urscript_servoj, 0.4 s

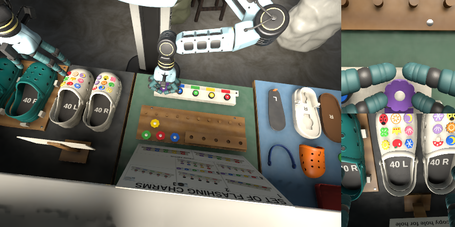R joints 106 51 -92 103 -78 97 142, 465 -211 240, 0 0 -100, 0 100 0, 112, tips 19 -66 131, 19 66 131, -19 66 131, -19 -66 131. L joints 80 52 -107 133 -131 77 2, 389 148 36, 33 2 -94, 5 -100 0, 5, tips 19 11 106, 19 -10 105, -19 -18 109, -19 22 109. Torso joints 636. Base. Camera 735 189 710, -36 1 -93, -15 99 6
servoj([1.8453, 0.8924, -1.6113, 1.7945, -1.3639, 1.7009, 2.4829]) # right
rq_move(0) # right
set_thumb([0.019, -0.066, 0.131]) # right
set_index([0.019, 0.066, 0.131]) # right
set_middle([-0.019, 0.066, 0.131]) # right
set_ring([-0.019, -0.066, 0.131]) # right
servoj([1.4050, 0.9002, -1.8619, 2.3127, -2.2931, 1.3375, 0.0297]) # left
rq_move(245) # left
set_thumb([0.019, 0.011, 0.106]) # left
set_index([0.019, -0.010, 0.105]) # left
set_middle([-0.019, -0.018, 0.109]) # left
set_ring([-0.019, 0.022, 0.109]) # left
set_torso([0.636])
set_base([0.000, 0.000, 0.0000])

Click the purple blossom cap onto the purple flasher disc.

servoj([1.8455, 0.8929, -1.6111, 1.7954, -1.3637, 1.7011, 2.4833]) # right
servoj([1.4068, 0.9016, -1.8609, 2.3177, -2.2952, 1.3415, 0.0327]) # left
rq_move(180) # left
set_thumb([0.019, 0.025, 0.109]) # left
set_index([0.019, -0.025, 0.109]) # left
set_middle([-0.019, -0.025, 0.109]) # left
set_ring([-0.019, 0.025, 0.109]) # left
set_base([0.000, 0.000, -0.0003])
